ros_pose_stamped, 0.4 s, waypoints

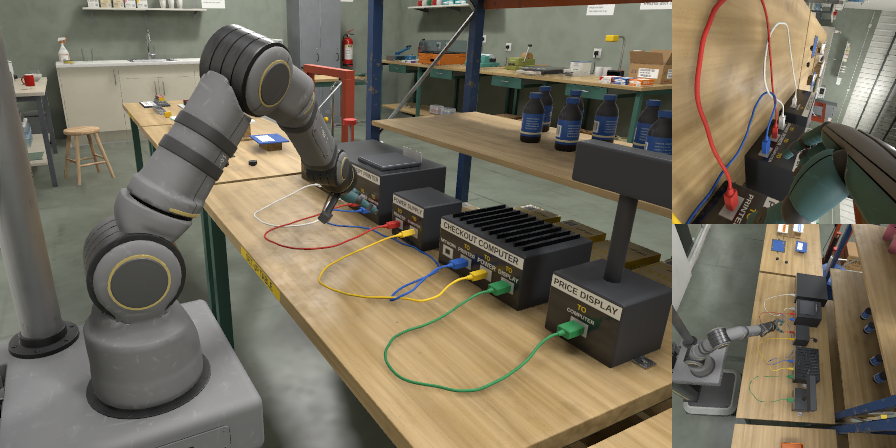R 545 307 97, 78 3 -62, 0 100 5, 44, tips 13 0 104, 13 78 105, 5 36 62. Base. Camera 16 -604 444, 43 83 -35, 89 -45 0
pose: {position: {x: 0.5448, y: 0.3066, z: 0.0972}, orientation: {x: 0.011, y: 0.900, z: 0.022, w: 0.436}}
gripper: {position: 0.0444}
thumb: {thumb_x: 0.0128, thumb_y: 0.0003, thumb_z: 0.1041}
index: {index_x: 0.0126, index_y: 0.0780, index_z: 0.1054}
middle: {middle_x: 0.0049, middle_y: 0.0365, middle_z: 0.0624}
base: {forward: 0.0000, left: 0.0000, turn_left: 0.000}

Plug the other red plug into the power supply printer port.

pose: {position: {x: 0.4569, y: 0.3064, z: 0.1452}, orientation: {x: 0.011, y: 0.901, z: 0.021, w: 0.434}}
gripper: {position: 0.0450}
thumb: {thumb_x: 0.0126, thumb_y: 0.0007, thumb_z: 0.1041}
index: {index_x: 0.0126, index_y: 0.0777, index_z: 0.1053}
middle: {middle_x: 0.0049, middle_y: 0.0369, middle_z: 0.0621}
base: {forward: 0.0001, left: -0.0007, turn_left: 0.000}
